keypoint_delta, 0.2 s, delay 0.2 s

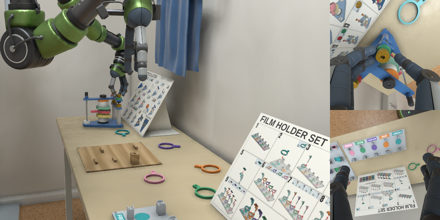R -57 80 755, -1 100 0, -22 -1 98, 126, tips 0 -75 146, 12 74 147, -12 74 147. L -225 311 1757, 1 100 4, -54 4 -84, 33, tips 0 25 146, 12 -24 147, -12 -25 147. Base. Camera 481, 1 22 98, 100 -3 0

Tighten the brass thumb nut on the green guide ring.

R500500500500500500500500500t500500500i500500500m500500500 L508500500540499499446499499t500500500i500500500m500500500 B500500500
